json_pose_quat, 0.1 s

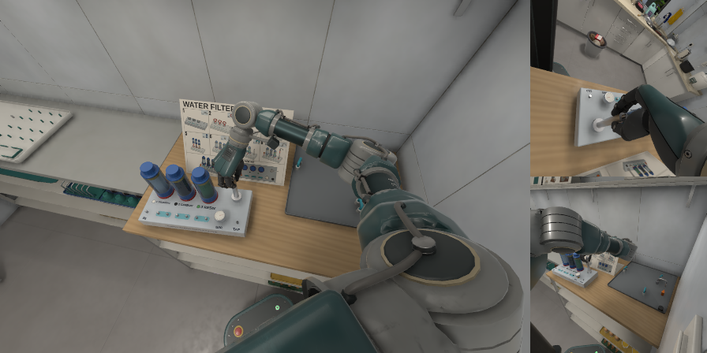R 486 -110 171, 2 1 -100, -42 91 0, 9, tips 12 34 124, 23 56 124, 6 60 125, -10 43 56, -22 42 51. Base. Head -27 56. Camera 117 -37 737, 50 -25 -83, -45 -89 0
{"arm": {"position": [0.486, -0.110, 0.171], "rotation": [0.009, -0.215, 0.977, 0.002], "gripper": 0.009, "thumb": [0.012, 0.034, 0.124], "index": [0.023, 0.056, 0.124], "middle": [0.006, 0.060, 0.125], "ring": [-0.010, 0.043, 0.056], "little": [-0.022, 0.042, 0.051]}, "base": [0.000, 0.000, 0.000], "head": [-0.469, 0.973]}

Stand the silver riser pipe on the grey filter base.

{"arm": {"position": [0.486, -0.108, 0.171], "rotation": [0.011, 0.028, 1.000, 0.003], "gripper": 0.000, "thumb": [0.015, 0.050, 0.119], "index": [0.022, 0.050, 0.122], "middle": [0.005, 0.050, 0.120], "little": [-0.021, 0.041, 0.051]}, "head": [-0.468, 0.972]}
